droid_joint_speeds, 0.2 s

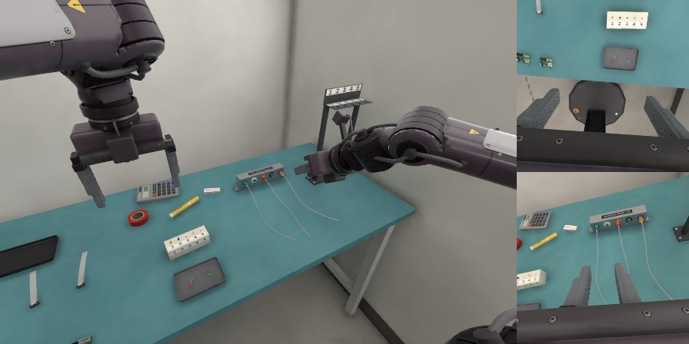R joints 36 106 -28 123 -43 -3 124, 530 -388 1017, 77 9 -63, 0 -99 -15, 30. L joints 141 -7 -126 63 -84 63 146, 512 -11 1103, 0 0 -100, 0 -100 0, 110. Torso joints 620. Camera 133 -44 1351, 74 -38 -55, -46 -89 0

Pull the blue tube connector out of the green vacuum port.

[-0.27, -0.57, -0.29, -0.22, 0.73, -0.68, -0.46, 0.73, -0.01, -0.02, -0.02, -0.02, 0.00, 0.02, -0.01, 0.00, 0.000]
